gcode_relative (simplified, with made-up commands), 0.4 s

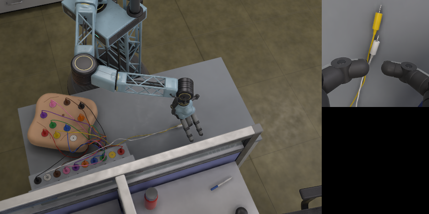R 165 757 69, 2 8 -100, 22 97 8, 16, tips 0 -21 158, 30 125 157, 0 19 160, -30 125 157. Base. Camera 952 1187 1811, -39 -28 -88, -67 74 6

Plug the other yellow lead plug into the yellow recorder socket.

G91 G1 X-22.2 Y7.2 Z-35.6 A-0.1 B0.0 C-8.3 S15.8
